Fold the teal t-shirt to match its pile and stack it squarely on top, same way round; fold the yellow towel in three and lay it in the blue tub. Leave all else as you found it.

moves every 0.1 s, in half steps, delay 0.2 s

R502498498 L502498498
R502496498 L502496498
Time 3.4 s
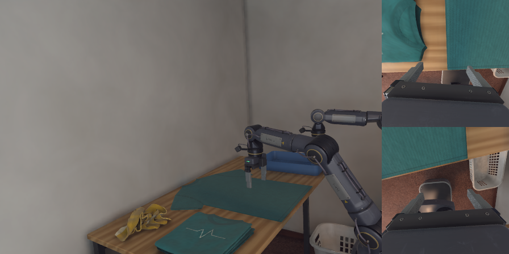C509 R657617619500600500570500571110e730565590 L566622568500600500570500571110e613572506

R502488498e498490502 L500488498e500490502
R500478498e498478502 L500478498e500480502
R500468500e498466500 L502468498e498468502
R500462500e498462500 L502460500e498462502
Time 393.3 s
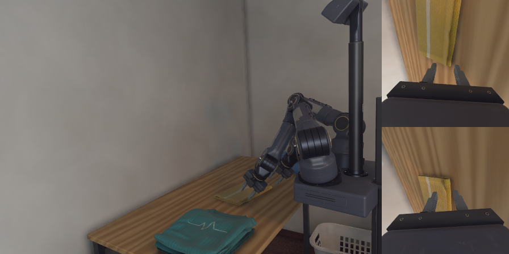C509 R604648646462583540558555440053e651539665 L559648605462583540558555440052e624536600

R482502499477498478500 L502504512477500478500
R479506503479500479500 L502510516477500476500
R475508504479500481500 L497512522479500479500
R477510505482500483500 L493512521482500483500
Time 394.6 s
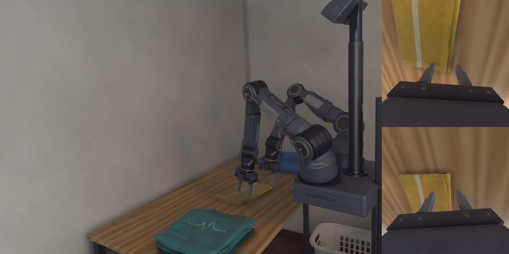C509 R596650648484597516568523430053e647530659 L557650612485597516568522430052e572519578

L502500498
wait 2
R500506500498500498500 L500504500498500500500
R498512502497500495500 L498512502496500497500
R495520505493500495500 L495520503493500493500
R493524507491500493500 L493526503491500491500
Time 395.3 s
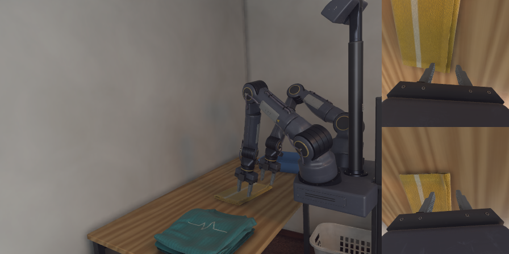C509 R596651648485598516568521430053e646532660 L557651613485598515568522430052e570520578

R495528505493500493500 L495530503493500493500
R495530503495500493500 L498530502495500495500
R500524502497500495500 L500522502496500497500
R500518500 L500516500498500498500
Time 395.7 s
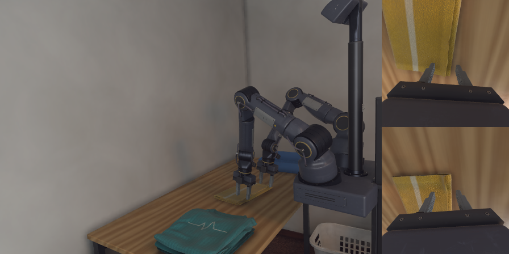C509 R595657649490599510569514429053e645538662 L556657614490599510569514429052e560528576

hold
L500502498
hold
L500500498
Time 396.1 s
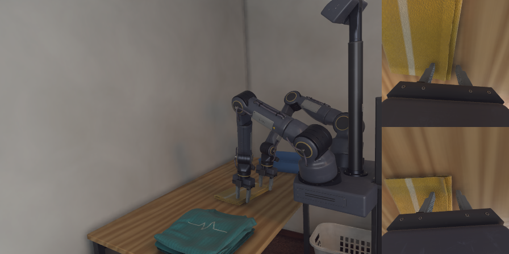C509 R594660649492599509569512429053e644540662 L556660614492599509569512429052e559530576

hold
R500502498 L500502498
R500504498 L500502498
R502506500 L500504498
R502504500 L502504500
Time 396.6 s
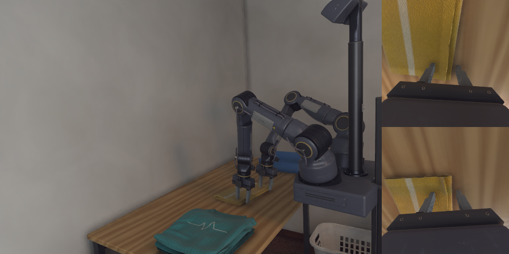C509 R594661649492599509569512429053e644540662 L556660614492599509569512429052e559531576

R500504500 L502504500
R500504498 L502504498
R500504498 L500504498
R500504498 L500504498
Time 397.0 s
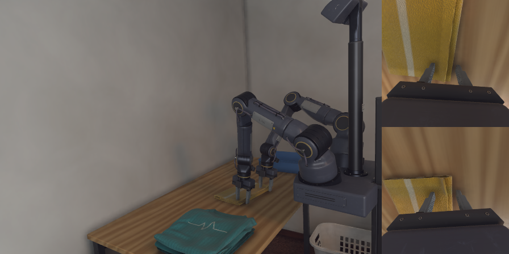C509 R594662650492599509569512429053e644541663 L556661614491599509569512429052e559531577

R500504500
R500504500498500500496 L500502500500500500496
hold
R498502502500500500492 L498502502500500500492
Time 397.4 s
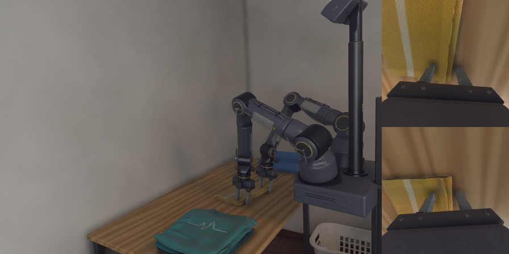C509 R594662650492599509569512429053e643542663 L555662614491599509569513428052e559532577

L498502502
R500502502500500500496 L498502502498500500496
R497502504 L497502504
R498502502500500500496 L498502502500500500496
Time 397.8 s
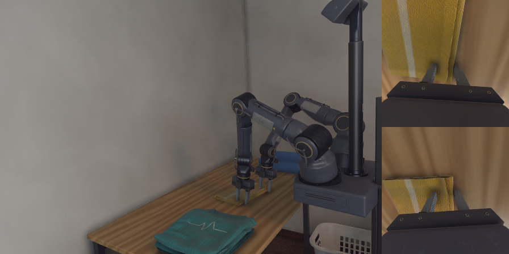C509 R593662650491599509569513429040e643542663 L555662615491599509569512428040e559532577

R498502502 L498502502
R500504502498500498496 L498502502500500500496
R497502504 L495502503
R498502502500500500496 L498502502500500500496
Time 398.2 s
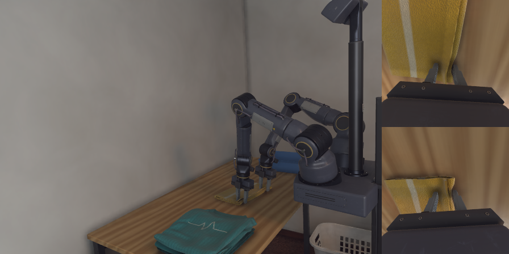C509 R593662651491599509569512428033e643543663 L554662615491599509569513429032e558533577

R497502504 L495502503
R500504502500500500496 L498502502500500500496
R497504504 L495502503
R500502502498500500496 L498502502498500500495
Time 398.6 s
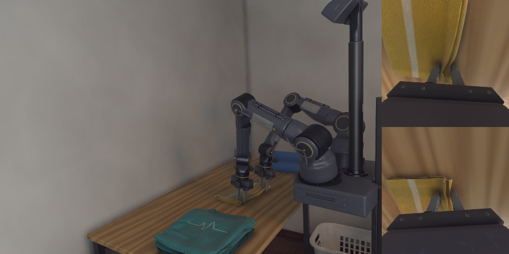C509 R592662652491599509569513428025e643543663 L554662616491599509569513429025e558533577

R497502504 L498502502
R500504502500500498495 L498502502500500500496
R497504504 L496502501
R500502502500500500495 L496504501500500498495
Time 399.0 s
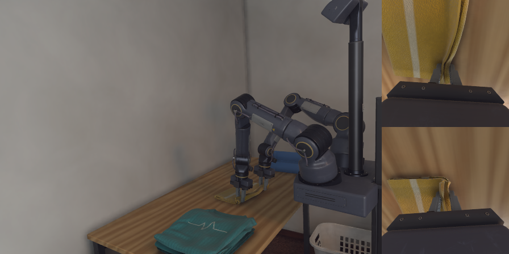C509 R591662652491599509569512428017e644543663 L553662617491599509569513428017e557533576

R497502504 L496502501
R499504504500500500493 L498502502500500500493
R500504502500500498493 L498504502500500502493
R502504500500500500494 L501506496498500500500
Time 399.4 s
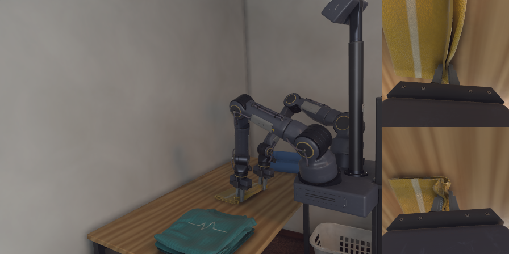C509 R591662653491599509569512428011e644543663 L552661618492599510569513429008e556534575

R502504500500500500495
R502504500500500500495
R502504500500500500495
R502504500500500500495 L501504494
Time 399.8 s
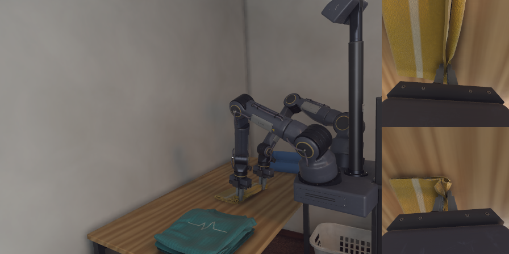C509 R591662653491599509569512429009e644544663 L552661618491599509569513429008e556534575

hold
hold
hold
hold
hold
hold
hold
hold
L501504494
hold
hold
hold
hold
hold
hold
hold
hold
hold
hold
hold
hold
hold
hold
hold
hold
hold
hold
L501506496
hold
L501504494
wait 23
R500492500 L501494496
R500480500 L498482498
R497462504500502500500 L498464500
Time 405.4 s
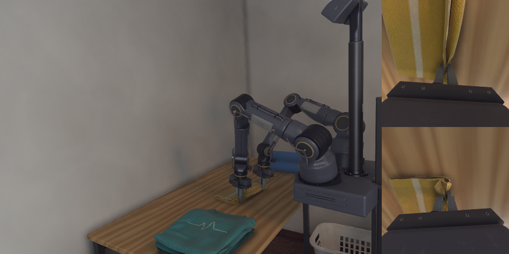C509 R591662653491599509569512429009e644543663 L552661618492599509569513429008e556533575

R495450505 L495450503
R491444509 L493444507
R488446512502500500500 L491448509500500502500
R486448516 L488452510
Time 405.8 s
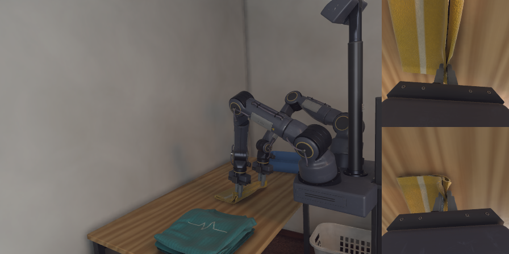C509 R589652654492599508569512428009e647538663 L551652619492599509569512429007e555528570

R483448518 L488452514
R483452518502498502500 L486454514
R481452519 L486452516
R481450519 L486450516502498502500
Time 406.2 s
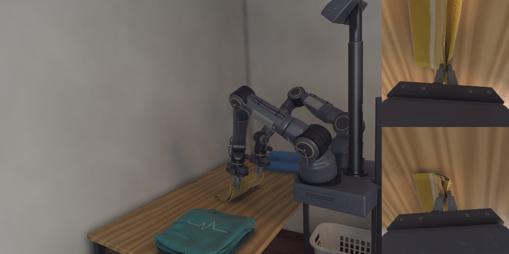C509 R586643658492599509569512428009e650533663 L549643621491599509569512429007e555524566

R481448519 L484450516
R483448518504502503500 L483450518502502502500
R483448518504504503500 L483450520
R481450517504504503500 L481450519502504502500
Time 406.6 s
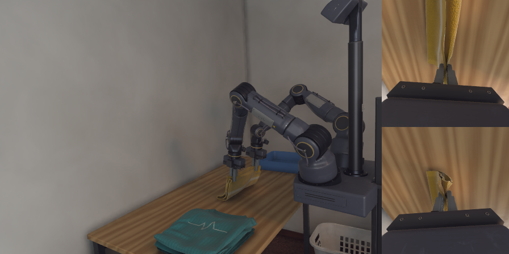C509 R582632662490599510569514429009e652530662 L545632625490599509569514429007e556520563

R481450517 L481450519504504503500
R486450516504504503500 L481452519
R488450512 L483450520502504502500
R493448507504508503500 L483448520502506502500
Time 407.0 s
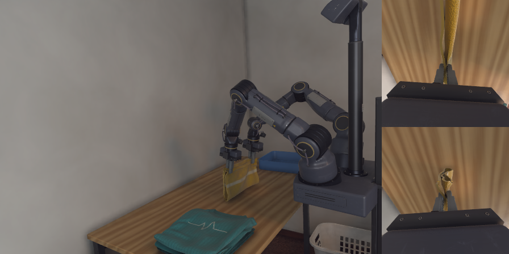C509 R578623666490599511568515428009e654527660 L541623629489599511567516428007e556518560

R499450504504510503500 L485450518504510503500
R502446500504514503500 L487448520504512503500
R506448501502516502500 L491448521504514503500
R508448499502516502500 L495450521504516503500
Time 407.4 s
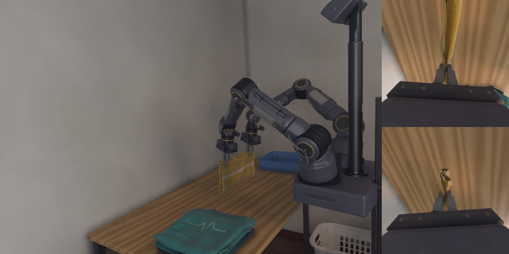C509 R577611667489598515562518424009e656522658 L537612634488598513562518424007e556516558

R512450498504516503500 L495450521504518503500
R513458496504514503500 L497458518502514502500
R511470496502510502500 L498468512502510502500
R507482497 L501482506
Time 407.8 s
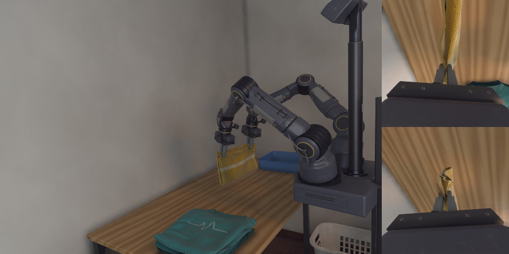C509 R579602667489598517554521418009e659516655 L536602638489598516554520418007e557515557

hold
R502498500500502500500
hold
R500500498
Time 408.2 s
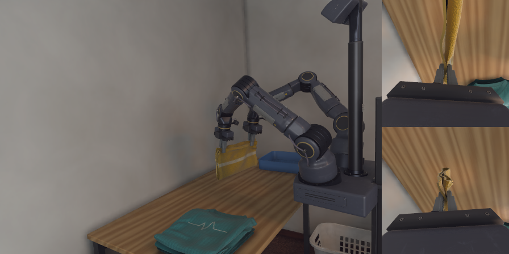C509 R580600667489598517552521417009e660515654 L536600639489598517552521417007e557514557

hold
hold
hold
hold
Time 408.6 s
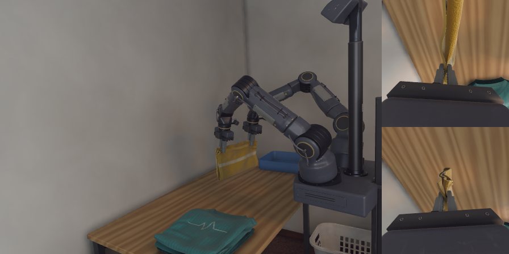C509 R580600667489598517552520417009e660515654 L536600639489598517552521417007e557514557

hold
hold
B502499495
B506498487
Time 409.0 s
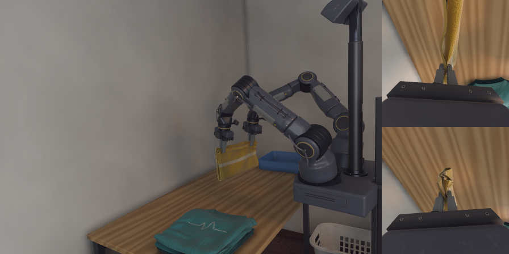C509 R580600667489598517552520417009e660515654 L536600639489598517552521417007e557514557

B510496476
B514495465
B518493455
B522491446
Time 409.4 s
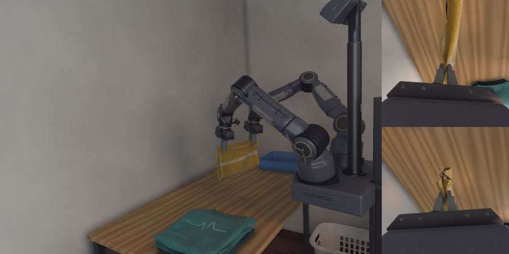C509 R586600675491598518546520414009e665515658 L540600650490598518546521414007e556514567

B526489438
B528488431
B531487424
L502498498 B532486419
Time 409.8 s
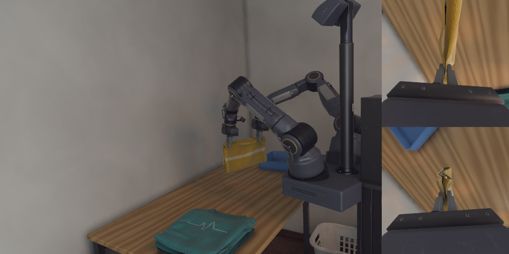C509 R602600693493598519533520408009e680515665 L553600675492598519533521408007e557514595

B533486418
B534485416
B534485416
R502498498 B534485417
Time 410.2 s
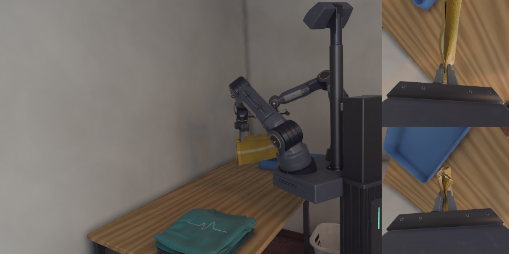C509 R632600716498598520511520403009e702515671 L581600710497598520511521403007e566514631

B533486419
B531487423
B527488432
B525489438
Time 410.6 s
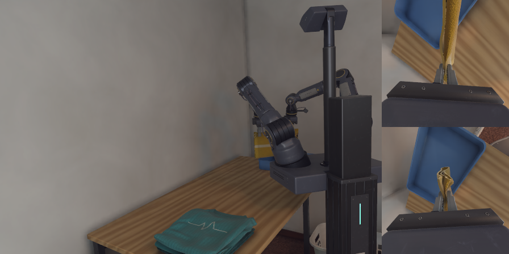C509 R668600732503598520488520403009e725515671 L617600738502598521488521403007e584514664

B523491445
B519493454
B515494463
B510496475
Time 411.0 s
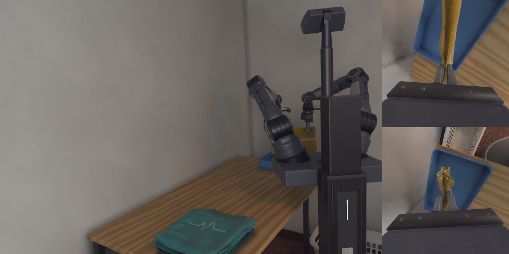C509 R696600738506598520471520406009e740515669 L646600753505598520472521406007e600514684

B506498485
hold
hold
hold
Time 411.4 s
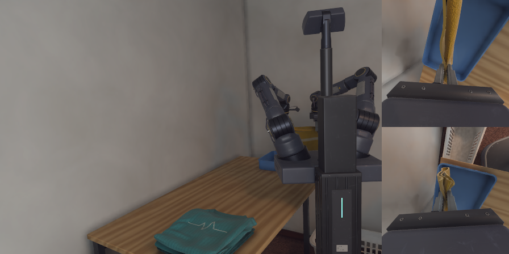C509 R707600739507598519465520409009e745515667 L658600757507598520466521408007e605514690

hold
hold
hold
hold
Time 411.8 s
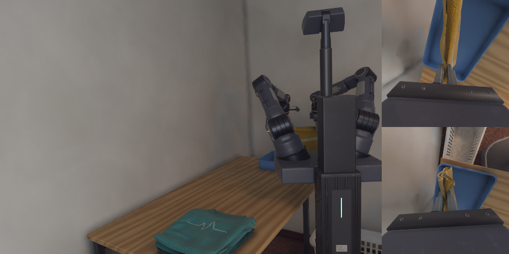C509 R706600739507598519465520408009e745515667 L658600757507598520466521408007e605514690

hold
hold
hold
hold
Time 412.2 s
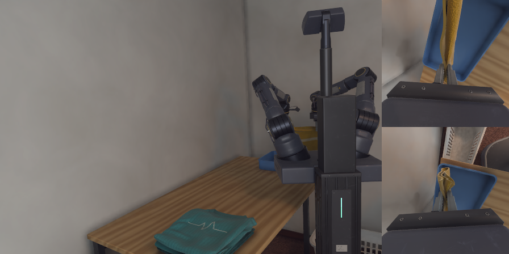C509 R706600739507598519465520408009e745515667 L658600757507598520466521408007e605514690

hold
hold
hold
hold
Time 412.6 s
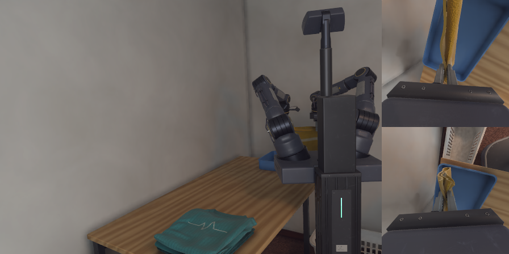C509 R706600739507598519465520408009e745515667 L658600757507598520466521408007e605514690

hold
hold
hold
hold
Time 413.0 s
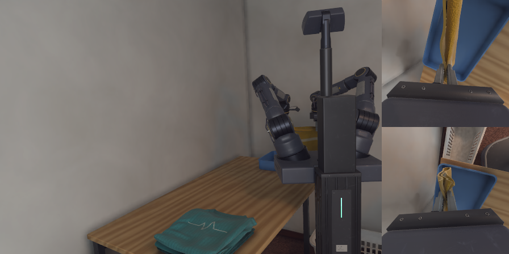C509 R706600739507598519465520408009e745515667 L658600757507598520466521408007e605514690

hold
hold
hold
hold
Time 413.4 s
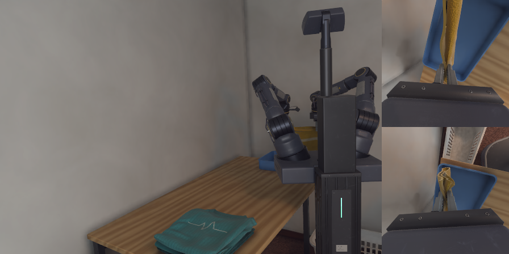C509 R706600739507598519465520408009e745515667 L658600757507598520466521408007e605514690

hold
hold
hold
hold
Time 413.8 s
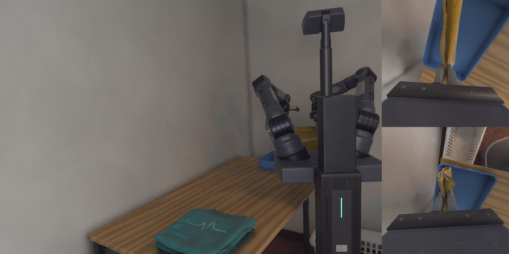C509 R706600739507598519465520408009e745515667 L658600757507598520466521408007e605514690

hold
hold
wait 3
R497498504500504500500 L501498510500504500500
R495500509502506500500 L501500522502506500500
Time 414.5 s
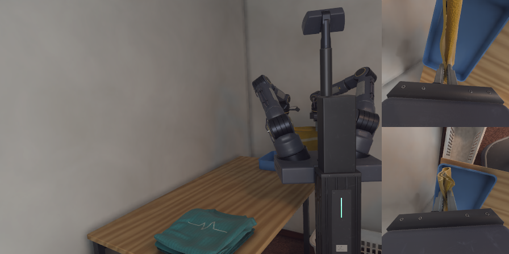C509 R706600739507598519465520408009e745515667 L658600757507598520466521408007e605514690

R489504517502510498500 L500504538502510498500
R489506521502514498500 L503506549502514498500
R488508525502516498500 L504508557502516498500
R488512525504516499500 L504512555502516498500
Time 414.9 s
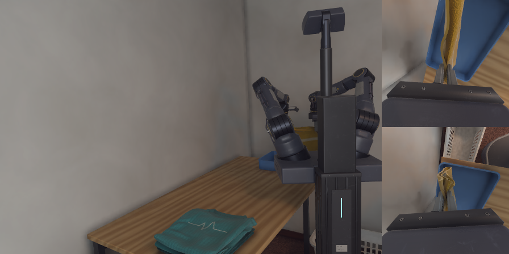C509 R705601742509598519460521411009e742516670 L658601764509598520460522411007e606519694

R491516523504518499500 L505516551502518498500
R491520523504520499500 L505520551502520498500
R495530521504518499500 L507528546504520499500
R495538518504516501500 L509538538504518499500
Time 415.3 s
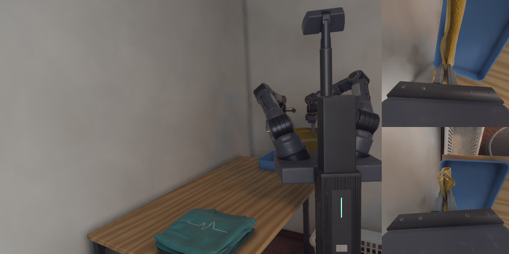C509 R703605748513597520448524418009e738520675 L659605777513597519448523418007e610530700

R500546514502512500500 L510546528502512500500
R501550510500508500500 L507550519502506500500
R501554506500506500500 L506552511502504500500
R501554504 L503552508500504500500
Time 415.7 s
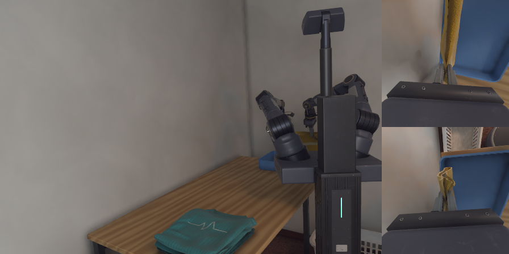C509 R702614751514597519442524422009e735525680 L661614782514597519442524422007e614540704

R502542502502504500500 L501542504500504500500
R500530500 L502532500
R501516496 L501516496
hold
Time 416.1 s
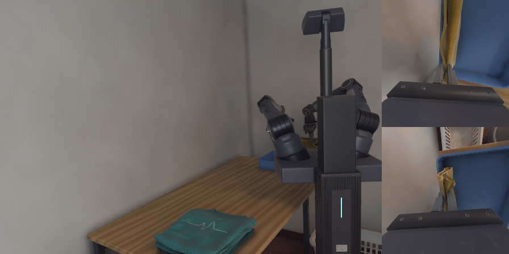C509 R702623752515597519441524423009e734530683 L661623784515597519441524423007e615546706

hold
hold
hold
hold
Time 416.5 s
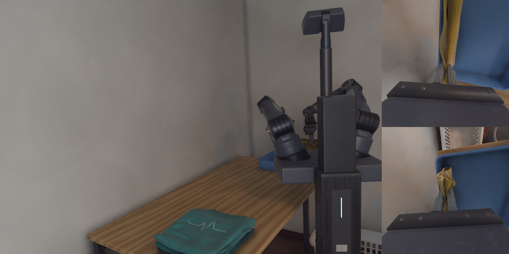C509 R703624752514597520441524423009e734530683 L662624784515597519441524423007e615546706

L500496498
L500494498
hold
hold
